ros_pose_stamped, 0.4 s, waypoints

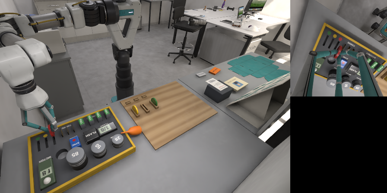R 494 -537 105, 0 1 -100, -2 100 1, 2, tips 0 -11 198, 4 4 199, -4 4 198. Base. Camera 979 -419 598, -63 41 -65, 51 86 5
pose: {position: {x: 0.4942, y: -0.5371, z: 0.1048}, orientation: {x: 0.010, y: -1.000, z: -0.004, w: 0.002}}
gripper: {position: 0.0019}
thumb: {thumb_x: 0.0000, thumb_y: -0.0108, thumb_z: 0.1985}
index: {index_x: 0.0037, index_y: 0.0038, index_z: 0.1986}
middle: {middle_x: -0.0045, middle_y: 0.0038, middle_z: 0.1983}
base: {forward: 0.0000, left: 0.0000, turn_left: 0.000}

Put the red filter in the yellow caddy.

pose: {position: {x: 0.4941, y: -0.5475, z: 0.0816}, orientation: {x: 0.010, y: -1.000, z: 0.000, w: 0.001}}
gripper: {position: 0.0113}
thumb: {thumb_x: 0.0000, thumb_y: 0.0044, thumb_z: 0.1934}
index: {index_x: -0.0140, index_y: -0.0084, index_z: 0.1888}
middle: {middle_x: 0.0134, middle_y: -0.0073, middle_z: 0.1893}
base: {forward: 0.0000, left: -0.0001, turn_left: 0.000}
